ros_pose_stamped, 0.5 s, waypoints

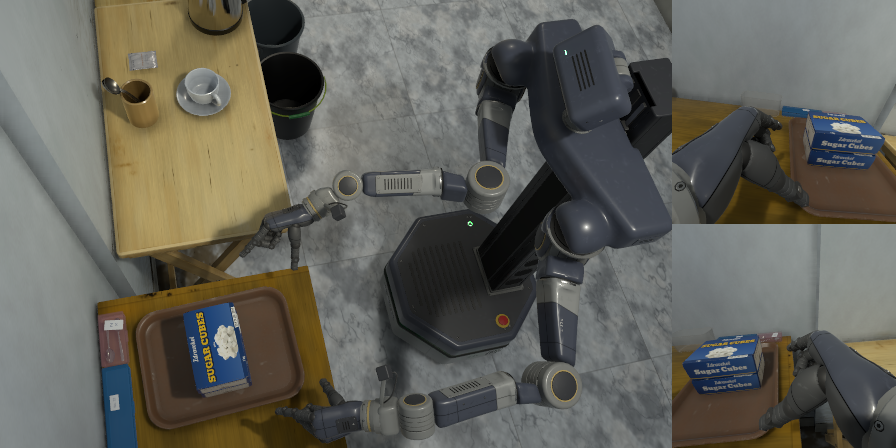R 699 93 175, 43 63 -65, 90 -32 28, 72, tips 15 -12 123, 16 106 124, 6 44 74, -10 41 66, -22 39 59. L 687 401 174, 47 -60 -65, -88 -38 -28, 70, tips 15 12 123, 15 -101 125, 6 -44 74, -10 -40 66, -21 -39 59. Camera 787 602 1487, -17 -39 -90, -97 22 9
right_pose: {position: {x: 0.6986, y: 0.0927, z: 0.1746}, orientation: {x: -0.708, y: -0.570, z: -0.399, w: 0.122}}
right_gripper: {position: 0.0720}
right_thumb: {thumb_x: 0.0149, thumb_y: -0.0122, thumb_z: 0.1229}
right_index: {index_x: 0.0156, index_y: 0.1060, index_z: 0.1236}
right_middle: {middle_x: 0.0061, middle_y: 0.0437, middle_z: 0.0739}
right_ring: {ring_x: -0.0095, ring_y: 0.0406, ring_z: 0.0662}
right_little: {little_x: -0.0217, little_y: 0.0395, little_z: 0.0591}
left_pose: {position: {x: 0.6872, y: 0.4006, z: 0.1741}, orientation: {x: 0.728, y: -0.544, z: 0.404, w: 0.111}}
left_gripper: {position: 0.0699}
left_thumb: {thumb_x: 0.0150, thumb_y: 0.0124, thumb_z: 0.1229}
left_index: {index_x: 0.0153, index_y: -0.1012, index_z: 0.1251}
left_middle: {middle_x: 0.0065, middle_y: -0.0438, middle_z: 0.0743}
left_ring: {ring_x: -0.0098, ring_y: -0.0399, ring_z: 0.0660}
left_little: {little_x: -0.0215, little_y: -0.0390, little_z: 0.0595}

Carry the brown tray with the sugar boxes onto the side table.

right_pose: {position: {x: 0.6871, y: 0.0902, z: 0.1842}, orientation: {x: -0.692, y: -0.572, z: -0.427, w: 0.104}}
right_gripper: {position: 0.0718}
right_thumb: {thumb_x: 0.0149, thumb_y: -0.0125, thumb_z: 0.1238}
right_index: {index_x: 0.0155, index_y: 0.1059, index_z: 0.1237}
right_middle: {middle_x: 0.0061, middle_y: 0.0437, middle_z: 0.0740}
right_ring: {ring_x: -0.0095, ring_y: 0.0406, ring_z: 0.0663}
right_little: {little_x: -0.0215, little_y: 0.0395, little_z: 0.0589}
left_pose: {position: {x: 0.6759, y: 0.4017, z: 0.1833}, orientation: {x: 0.711, y: -0.548, z: 0.431, w: 0.089}}
left_gripper: {position: 0.0703}
left_thumb: {thumb_x: 0.0142, thumb_y: 0.0139, thumb_z: 0.1226}
left_index: {index_x: 0.0152, index_y: -0.1054, index_z: 0.1234}
left_middle: {middle_x: 0.0065, middle_y: -0.0438, middle_z: 0.0744}
left_ring: {ring_x: -0.0098, ring_y: -0.0398, ring_z: 0.0660}
left_little: {little_x: -0.0210, little_y: -0.0389, little_z: 0.0589}
